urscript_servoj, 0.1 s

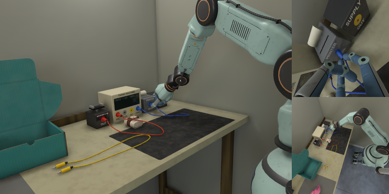R joints 21 51 85 120 19 47, 705 -214 54, 76 -1 -65, -65 1 -76, 20, tips 0 28 101, 11 11 146, -8 7 141. Torso joints 290. Base. Camera -155 630 391, 71 -66 -24, -69 -73 -5
servoj([0.3696, 0.8873, 1.4837, 2.1024, 0.3382, 0.8151])
rq_move(219)
set_thumb([0.000, 0.028, 0.101])
set_index([0.011, 0.011, 0.146])
set_middle([-0.008, 0.007, 0.141])
set_torso([0.290])
set_base([0.000, 0.000, 0.0000])

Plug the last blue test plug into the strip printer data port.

servoj([0.3723, 0.8905, 1.5072, 2.1801, 0.3643, 0.7317])
rq_move(253)
set_thumb([0.000, 0.028, 0.102])
set_index([0.002, 0.004, 0.142])
set_middle([-0.001, 0.003, 0.138])
set_base([0.000, 0.000, 0.0001])
